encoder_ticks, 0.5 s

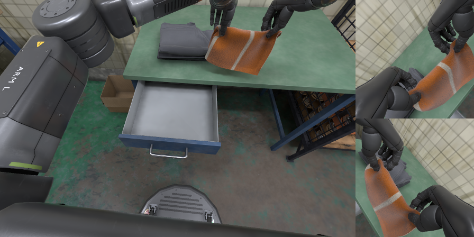R joints 116 45 -109 80 97 -48 12, 638 -242 1027, 9 3 -100, 92 39 9, 3, tips 17 42 123, 23 60 126, 4 60 125, -12 51 120, -27 55 110. L joints 101 2 -84 63 62 -69 48, 633 -90 1027, 8 -2 -100, -95 29 -8, 5, tips 18 -46 123, 22 -67 126, 4 -66 125, -12 -57 121, -28 -62 109. Torso joints 250. Base. Head 6 54. Camera 104 4 1323, 51 6 -86, 10 -99 -1
3373,2564,803,2958,3150,1503,2187,3,17,42,123,23,60,126,4,60,125,-12,51,120,-27,55,110,3197,2069,1096,2761,2759,1262,2590,5,18,-46,123,22,-67,126,4,-66,125,-12,-57,121,-28,-62,109,250,0,0,2048,2113,2666

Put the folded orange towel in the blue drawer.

3414,2565,766,3099,3010,1530,2401,0,20,76,104,20,38,117,5,48,120,-12,50,120,-27,55,110,3187,2193,1097,2952,2722,1253,2638,0,20,-78,104,20,-45,118,4,-54,121,-12,-56,120,-28,-62,109,251,0,0,2048,2114,2666
